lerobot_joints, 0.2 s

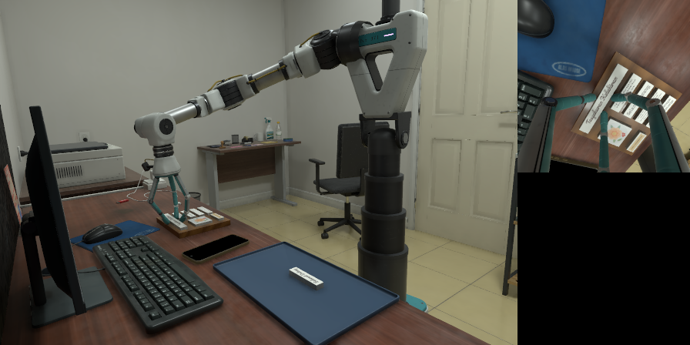R joints 57 54 -69 64 -104 79 15, 555 -408 31, -7 1 -100, -99 11 7, 34, tips 0 -24 199, 19 12 199, -20 13 199. Torso joints 412. Base. Camera 1015 524 355, -65 -74 -18, -74 67 -5
{"j1.pos": 57.0, "j2.pos": 53.6, "j3.pos": -69.0, "j4.pos": 64.3, "j5.pos": -103.9, "j6.pos": 79.4, "j7.pos": 15.2, "grip.pos": 20, "thumb_x.pos": 0.0, "thumb_y.pos": -24.2, "thumb_z.pos": 198.9, "index_x.pos": 19.0, "index_y.pos": 11.7, "index_z.pos": 199.1, "middle_x.pos": -20.3, "middle_y.pos": 12.5, "middle_z.pos": 199.3, "t1.pos": 411.8, "forward.pos": 0.0, "left.pos": 0.0, "turn_left.pos": 0.0}

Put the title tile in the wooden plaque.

{"j1.pos": 57.1, "j2.pos": 53.6, "j3.pos": -69.0, "j4.pos": 64.3, "j5.pos": -103.8, "j6.pos": 79.5, "j7.pos": 15.3, "grip.pos": 21, "thumb_x.pos": 0.0, "thumb_y.pos": -27.2, "thumb_z.pos": 199.9, "index_x.pos": 21.0, "index_y.pos": 12.7, "index_z.pos": 199.1, "middle_x.pos": -19.9, "middle_y.pos": 12.3, "middle_z.pos": 199.3, "t1.pos": 411.8, "forward.pos": 0.0, "left.pos": -0.2, "turn_left.pos": 0.0}
